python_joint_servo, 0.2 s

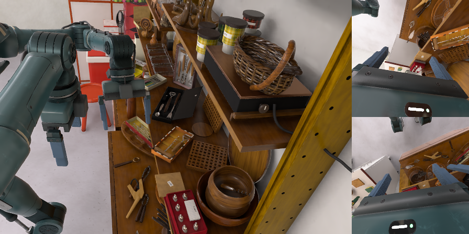R joints 109 27 -85 113 -69 96 -92, 348 -53 1100, 0 0 -100, 0 100 0, 110. L joints 74 45 -64 110 89 -84 -12, 456 111 1019, 12 -39 -91, 96 29 1, 110. Torso joints 401. Camera 516 -498 1535, 10 78 -62, 99 -4 10
right.servo_j([1.904, 0.464, -1.481, 1.969, -1.202, 1.668, -1.604])
right.gripper.move(0.110)
left.servo_j([1.293, 0.783, -1.114, 1.915, 1.549, -1.459, -0.204])
left.gripper.move(0.110)
torso.move(0.401)

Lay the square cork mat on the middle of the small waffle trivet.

right.servo_j([1.912, 0.461, -1.472, 1.961, -1.191, 1.680, -1.606])
left.servo_j([1.306, 0.782, -1.112, 1.913, 1.560, -1.467, -0.201])
torso.move(0.373)
